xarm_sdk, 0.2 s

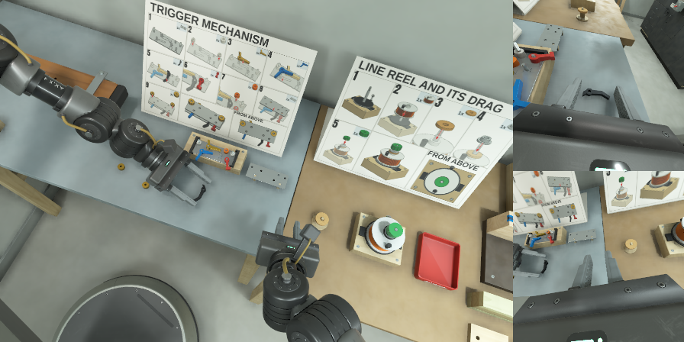R 538 -221 146, 69 32 -65, 42 -91 0, 24. L 506 13 24, 14 -87 -47, -99 -16 0, 60. Base. Camera 309 -231 843, 37 18 -91, 61 -79 9
right.set_servo_cartesian([538.2, -221.3, 145.6, -179.8, -49.7, 24.6])
right.set_gripper_position(182)
left.set_servo_cartesian([506.0, 13.3, 24.4, 179.7, -62.0, -80.5])
left.set_gripper_position(462)
base.move(0.0, 0.0, 0.0)

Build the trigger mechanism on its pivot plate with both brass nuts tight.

right.set_servo_cartesian([538.1, -221.6, 145.7, -179.8, -49.7, 24.6])
left.set_servo_cartesian([505.1, 12.4, 40.0, 179.5, -60.9, -72.9])
